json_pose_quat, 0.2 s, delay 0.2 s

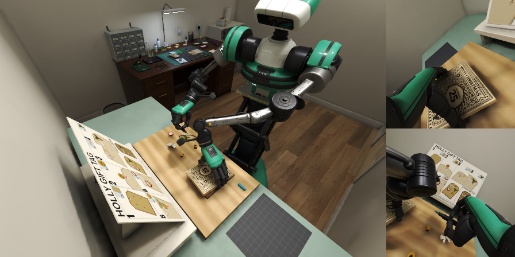R 544 -153 1007, 39 17 -90, 92 -8 38, 1, tips 18 35 107, 19 56 108, 7 46 62, -10 44 55, -22 42 50. L 586 53 901, 5 4 -100, -25 -97 -6, 96, tips 15 22 117, 21 -117 118, 4 -113 122, -13 -114 117, -28 -106 101. Base. Camera 953 273 1543, -56 -48 -67, -65 76 0
{"right": {"position": [0.544, -0.153, 1.007], "rotation": [0.077, 0.706, 0.674, 0.205], "gripper": 0.001, "thumb": [0.018, 0.035, 0.107], "index": [0.019, 0.056, 0.108], "middle": [0.007, 0.046, 0.062], "ring": [-0.010, 0.044, 0.055], "little": [-0.022, 0.042, 0.050]}, "left": {"position": [0.586, 0.053, 0.901], "rotation": [0.025, -0.991, 0.129, -0.022], "gripper": 0.096, "thumb": [0.015, 0.022, 0.117], "index": [0.021, -0.117, 0.118], "middle": [0.004, -0.113, 0.122], "ring": [-0.013, -0.114, 0.117], "little": [-0.028, -0.106, 0.101]}, "base": [0.000, 0.000, 0.000]}

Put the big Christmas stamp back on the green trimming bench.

{"right": {"gripper": 0.000, "thumb": [0.020, 0.051, 0.098], "index": [0.022, 0.041, 0.098], "ring": [-0.011, 0.044, 0.056], "little": [-0.021, 0.042, 0.051]}, "left": {"position": [0.592, 0.101, 0.927], "rotation": [0.026, -0.992, 0.121, -0.021], "thumb": [0.015, 0.005, 0.123], "index": [0.020, -0.102, 0.123], "middle": [0.004, -0.104, 0.124], "ring": [-0.013, -0.111, 0.118], "little": [-0.028, -0.106, 0.102]}}
